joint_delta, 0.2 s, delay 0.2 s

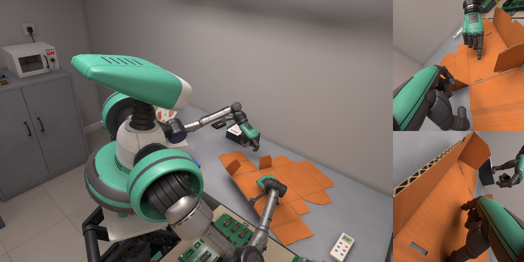R joints 39 36 -44 95 63 -50 -62, 555 -87 8, 51 0 -86, 7 100 4, 72, tips 8 -12 121, 15 107 123, 6 44 75, -10 41 66, -22 39 60. L joints 52 15 -13 64 65 -88 -68, 604 141 81, 8 -17 -98, -21 96 -19, 29, tips 16 -17 107, 16 -77 108, 6 -44 74, -10 -40 66, -21 -39 60. Torso joints 259. Base. Camera -129 -663 843, 39 75 -54, 90 -44 5

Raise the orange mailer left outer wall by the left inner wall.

R503485484461505495476485t511504502i514501500m500499501r500500500l500500500 L369497656612418436432499t500501499i500501500m500500499r500500499l500500500 B500500500
